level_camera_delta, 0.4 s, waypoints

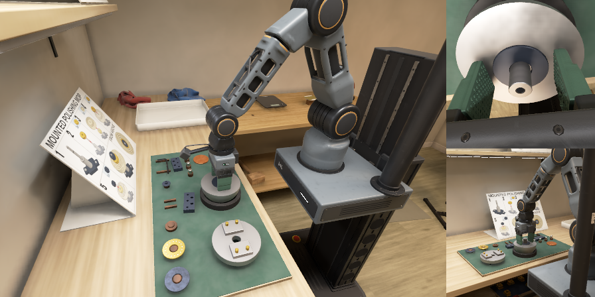R 3 445 550, 1 100 1, -27 0 96, 62. Base. Camera 526, 1 52 85, 100 -2 0

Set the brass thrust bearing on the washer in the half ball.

R483465471500500500503 B500500500
